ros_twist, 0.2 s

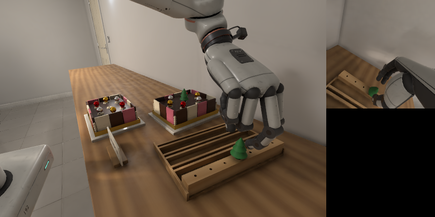R 697 -169 915, 0 0 -100, 8 -100 0, 44, tips 21 34 177, 34 99 178, 9 99 178, -14 57 94, -30 55 85. Camera 438 -406 1121, 27 87 -41, 94 -33 -6

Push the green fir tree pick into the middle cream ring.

twist: {linear: {x: -0.003, y: 0.000, z: -0.024}, angular: {x: 0.00, y: 0.00, z: 0.00}}
gripper: {position: 0.042}
thumb: {thumb_x: 0.000, thumb_y: 0.017, thumb_z: 0.000}
index: {index_x: 0.000, index_y: -0.015, index_z: -0.001}
middle: {middle_x: 0.000, middle_y: -0.016, middle_z: 0.000}
ring: {ring_x: 0.000, ring_y: 0.000, ring_z: 0.000}
little: {little_x: 0.000, little_y: 0.000, little_z: 0.000}
